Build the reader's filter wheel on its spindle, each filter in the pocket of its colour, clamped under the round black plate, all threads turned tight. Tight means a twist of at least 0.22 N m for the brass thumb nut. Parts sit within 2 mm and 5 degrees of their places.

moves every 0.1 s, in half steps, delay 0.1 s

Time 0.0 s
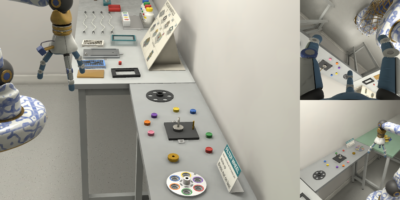C526 R437639569501600500457501590142t500418647i571541647m429541647e358577589

hold
B502499498
B508495494
B516489488
B525484482
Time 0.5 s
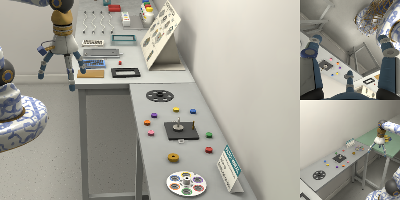C526 R440639567501600500459501591142t500418647i571541647m429541647e362577589

B532479476
B537475472
B541472468
B545469465
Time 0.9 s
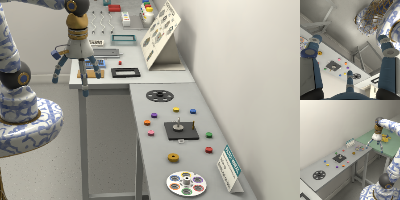C526 R455639557501600500467501594142t500418647i571541647m429541647e378577585

B547468464
B547468464
B547468464
B544469466
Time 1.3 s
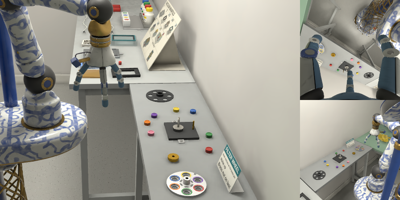C526 R473639541500600500477501597142t500418647i571541647m429541647e400577578

B541472468
B536476472
B531480477
B523484482
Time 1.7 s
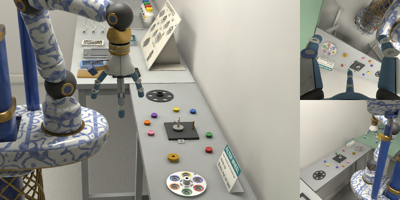C526 R486639528500600500486500599142t500418647i571541647m429541647e416577570

B516489488
B508495494
hold
hold
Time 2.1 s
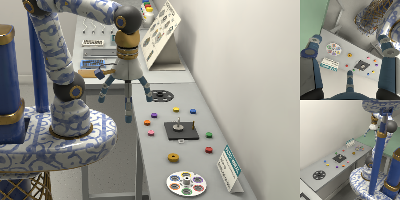C526 R490639524500600500488500599142t500418647i571541647m429541647e421577568

hold
hold
hold
hold
R500492500e500494500
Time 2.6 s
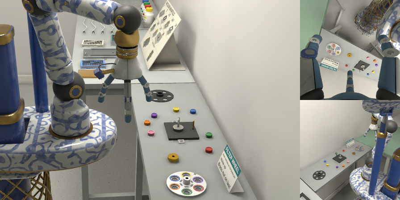C526 R489639524500600500488501599142t500418647i571541647m429541647e421577568

R500478500e500478500
R500464500e500464500
R500454500e500458500
R500452500e500458500
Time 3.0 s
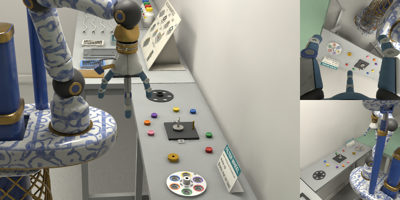C526 R489633524500600499488501599142t500418647i571541647m429541647e421571568

R500462500e500458500
R500476500e500466500
hold
hold
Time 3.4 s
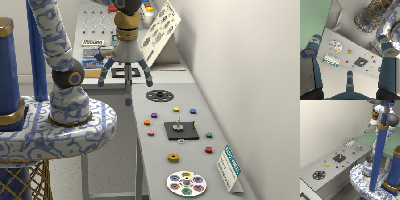C526 R489626524500600500488500599142t500418647i571541647m429541647e421564568

hold
hold
hold
E507505
E529519
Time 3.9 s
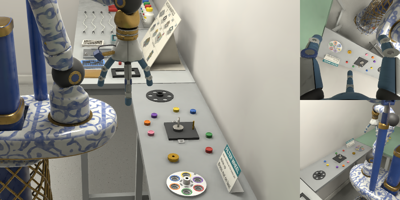C526 R489626524500600500488501599142t500418647i571541647m429541647e421564568

E558537
E579551
E580552
E558538
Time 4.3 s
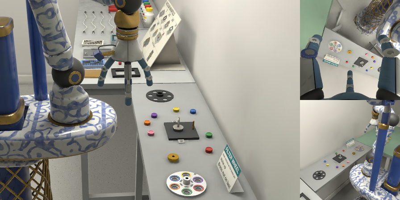C526 R489626524500600500488501599142t500418647i571541647m429541647e421564568

hold
hold
hold
hold
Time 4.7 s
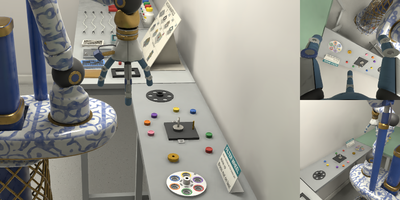C526 R489626524500600500488501599142t500418647i571541647m429541647e421564568

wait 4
R504494501498502498500e503498510
R509488505494504497500e509494523
R515486506492504497500e517490534
R521486507492506497500e525488541
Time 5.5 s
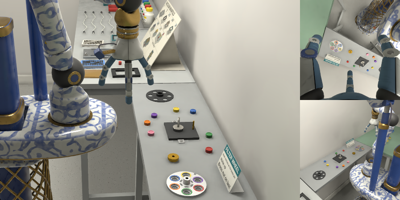C526 R491625524502600497490504599142t500418647i571541647m429541647e422563572

R527490507492506497500e536486544
R533498506490506499500e546488544
R539510503492508501500e555492539
R544524498496508501500e564496528
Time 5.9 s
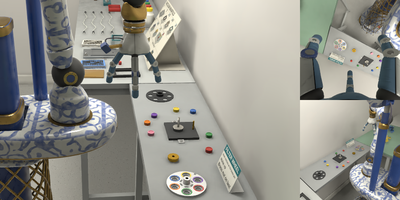C526 R497624526502599490494511599142t500418647i571541647m429541647e432561582

R543538492500508502500e569498515
R541550489502508502500e569502501
R538558485506508501500e563506490
R532560484508508501500e556510479
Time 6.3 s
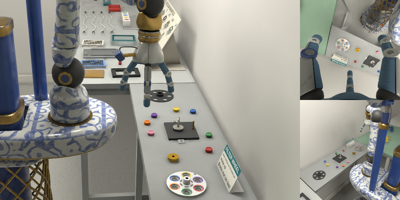C526 R507633524500600490500510600142t500418647i571541647m429541647e447561582

R524560483510510499500e545510472
R518552486510508499500e533510474
R513540490508506497500e523508477
R507526493506504497500e512506484
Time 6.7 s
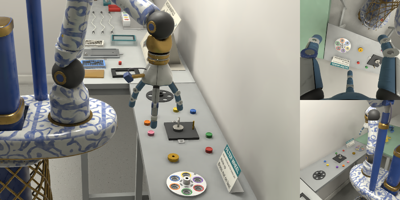C526 R512645521499600498506502600142t500418647i571541647m429541647e455563577

R503512496
hold
hold
hold
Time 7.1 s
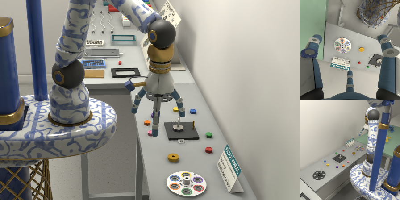C526 R513648520500600500507500600142t500418647i571541647m429541647e456564576

hold
R506508499t500502500i498499500m502499500
R514518498500502500500t500508500i493496500m507496500
R528530496500506500500t500512500i490494500m510494500
R541544493500512500500t500511500i491495500m509495500
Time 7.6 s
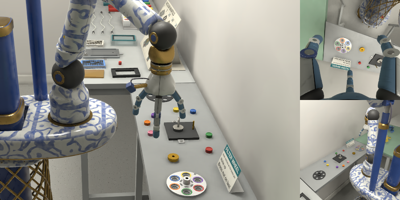C526 R515650520500600500509500600136t500424647i566538647m434538647e460565574

R555560491500516500500t500508500i491495500m509495500
R567570487500518500500t500506500i491495500m509495500
R567574489500520500500t500505500i491495500m509495500
R559574490498518498500t500505500i491495500m509495500
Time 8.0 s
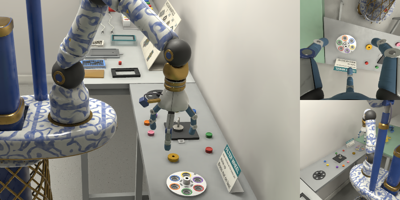C526 R527664518499600501521500598111t500435647i554531647m446531647e474572568

R547564492498514498500t500507500i491495500m509495500
R536552495500510498500t500508500i491494500m509494500
R522536497t500508500i490494500m510494500
R510522497t500508500i490494500m510494500
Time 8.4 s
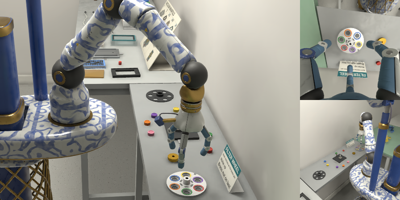C526 R537677516500600501530500595089t500443647i544525647m456525647e483579565

R504510499t500508500i490494500m510494500
Rt500508500i489494500m511494500
R500500500t500510500i489494500m511494500
Rt500512499i489494499m511494499
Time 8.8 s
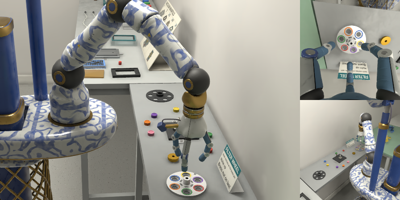C526 R538679516500600500530500595064t500453647i532518647m468518647e483579564

Rt500512499i495497499m505497499
Rt500513500i495497500m505497500
Rt500512500i497498500m503498500
Rt500503499i494496498m506496498
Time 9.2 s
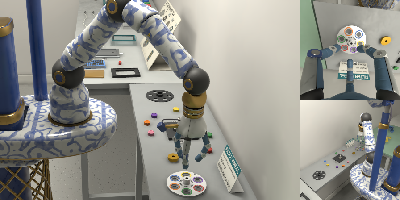C526 R538679516500600500530500595041t500469647i524514647m476514647e483579564

Rt500511496i482490492m518490492
Rt500503500i500500501m500500501
R500520502t500508498i493496497m507496497
R501548504t500498502i509505504m491505504
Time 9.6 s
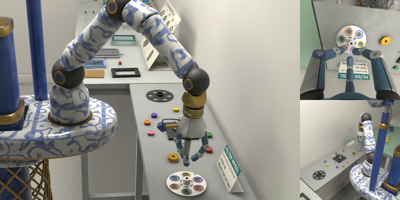C526 R538680516500600500530500595022t500477645i515509644m485509644e484580564

R501564506
R501566508498498500500
R499556506i503502501m497502501
R500540502
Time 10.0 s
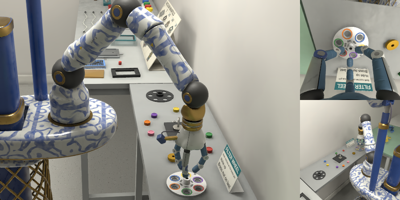C526 R538693517500600500529500596032t500476646i521512647m479512647e488584562

R500526500
R500518500
R500510500
hold
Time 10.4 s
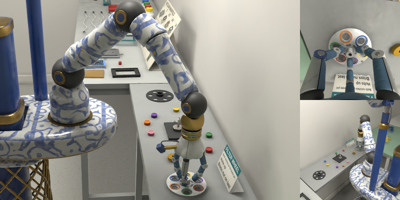C526 R538699517500600500529500596033t500475646i521512647m478512647e490586561

hold
Rt500503500i496498500m504498500
Rt500504500i495497500m505497500
Rt500504500
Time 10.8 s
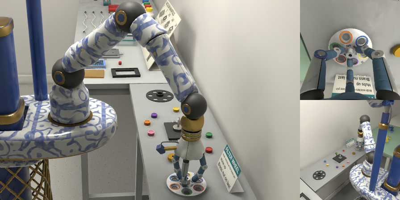C526 R538699517500600500529500596028t500478646i519511647m481511647e490586561

Rt500504500i495497500m505497500
Rt500504500i495497500m505497500
Rt500504500i495497500m505497500
Rt500504500i499499499m500500499
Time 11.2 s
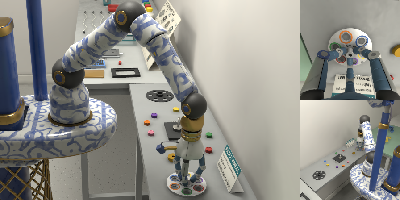C526 R538699517500600500529500596018t500483647i515508648m485509648e490586561

Rt500501500i497499499m503498499
Rt500506497i489494494m511494494
Rt500512494i482490490m519489490
R498496500t500515492i478487486m523487486
R498488500i479488487
R501476504t500515492m521489487
